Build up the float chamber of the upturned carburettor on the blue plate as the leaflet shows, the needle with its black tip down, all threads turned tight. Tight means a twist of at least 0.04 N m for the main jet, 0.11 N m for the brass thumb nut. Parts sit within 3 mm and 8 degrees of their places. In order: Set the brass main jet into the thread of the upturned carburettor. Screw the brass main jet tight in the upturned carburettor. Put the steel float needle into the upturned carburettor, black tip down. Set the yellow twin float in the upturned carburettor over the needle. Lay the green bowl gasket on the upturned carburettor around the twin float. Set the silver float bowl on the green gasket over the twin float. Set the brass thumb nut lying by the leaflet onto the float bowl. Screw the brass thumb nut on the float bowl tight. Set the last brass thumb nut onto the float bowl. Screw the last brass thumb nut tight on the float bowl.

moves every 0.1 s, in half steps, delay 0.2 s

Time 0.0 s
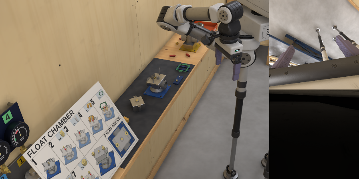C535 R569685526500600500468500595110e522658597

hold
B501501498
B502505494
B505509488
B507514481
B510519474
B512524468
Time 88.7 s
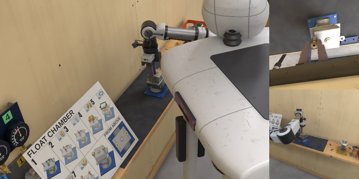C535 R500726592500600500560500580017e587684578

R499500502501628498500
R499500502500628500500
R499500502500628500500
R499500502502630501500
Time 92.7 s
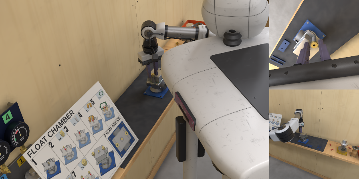C535 R500726592500600500422500438024e588682577

R498500499497372501500e500498500
R500500500500372500500
R500500500500372500500e500500500
R500502500500372500500e501496498
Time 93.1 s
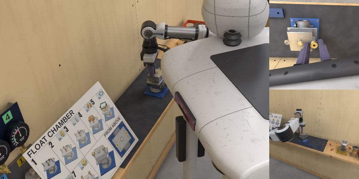C535 R500726592500600500500500400024e587682577

R502500501500372500500e500500500
R500500500497370501500e501494498
R500500500498370499500
R500500500500372500500e499506502
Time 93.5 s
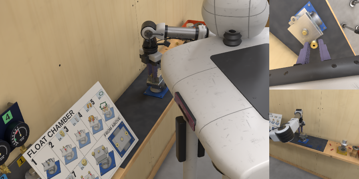C535 R500726592500600500579500438024e588681577

R498500499499372502500e501496498
R500500500500372500500
R500498500500372500500e501494498
R500500500500372500500e500498500
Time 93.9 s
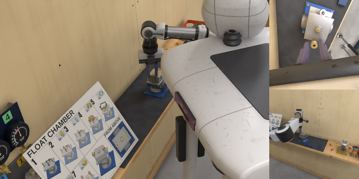C535 R500726592500600500597500523024e588681577

R502500501500372500500
R500500500498380499476
R500500500498422499500
R500500500500468500500
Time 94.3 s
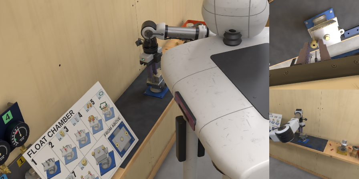C535 R500726592500600500544500590024e587684578

R500500500
hold
hold
hold
hold
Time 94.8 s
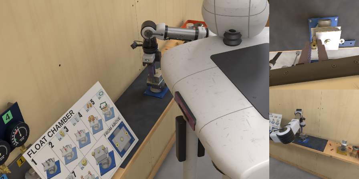C535 R500726592500600500531500595017e587685578

R500500500500550500500
R500500500500600500500
R500500500500626500500
R500500500500628500500
R500500500500628500500e503458486
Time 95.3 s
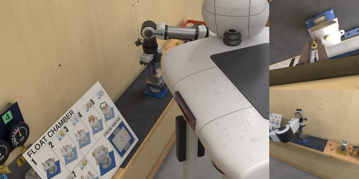C535 R500726592500600500576500565017e588681577

R500500500501628498500
R500500500501628498500
R500498500500628500500e499468488
R500498500500628500500e500490496
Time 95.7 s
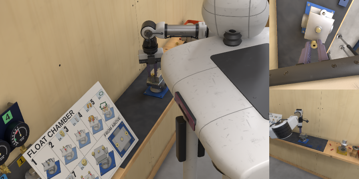C535 R500726592500600500598500481017e588673574

R500498500500628500500e500500500
R500498500500628500500e501506503
R500498500501628498500e499492497
R500498500501628498500e499504502
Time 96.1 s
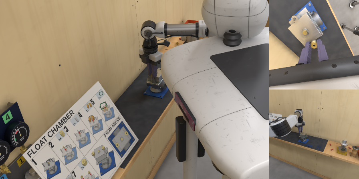C535 R500726592500600500546500411017e588672574

R499498502501630498500
R499498502502630501500e501506503
R499498502502628501500e501498498
R499498502502628501500e501508503
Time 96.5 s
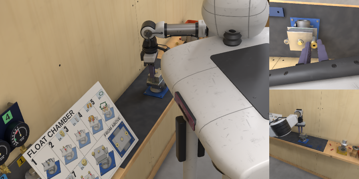C535 R500727591500600500459500409017e588671573

R499498502500628500500e498496499
R499498502500628500500e498496499
R499498502501628498500e498496499
R499498502501630498500e499502502
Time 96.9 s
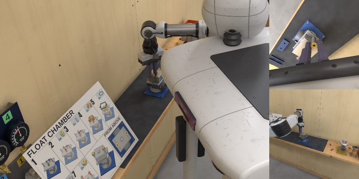C535 R500727591500600499403500475017e588671573

R499498502501630498500e499502502
R499498502503628499500e499492497
R499498502503628499500e500500500
R499498502500628500500
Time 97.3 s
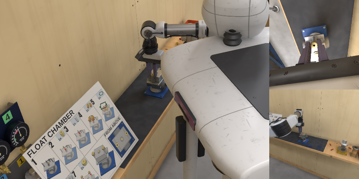C535 R500727591500600500420500561017e588671574

R499498502500620500510e498476490
R499498502500578500507
R499498502500532500500
R500498500500506500500
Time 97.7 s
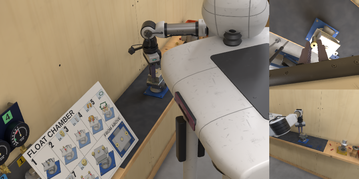C535 R500727592500600500485500599018e588668572

R501500498500494500500
R501500498500456500500
R500502500500414500500
R500502500500392500500
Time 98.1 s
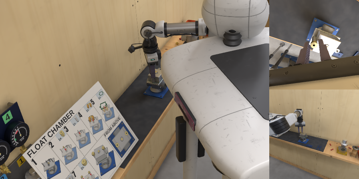C535 R500726592500600500477500597024e588669572

R500500500500388500500
R500500500500388500500e501540514
R500500500500386500500
R500502500500386500500
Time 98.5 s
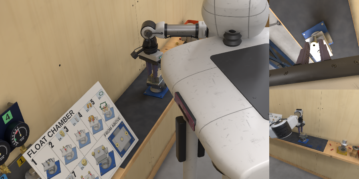C535 R500726592500600500416500554024e588676575

R500502500500386500500
R500502500500388500500
R500500500500388500500e500500500
R500500500500388500500
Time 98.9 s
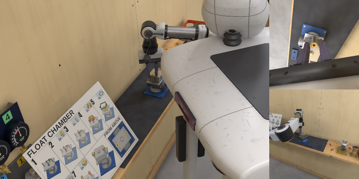C535 R500727592500600500402500478024e587682577

R500498500500386500500e500500500
R500500500499386502500e501496498
R500500500500394500476
R501500498500432500500
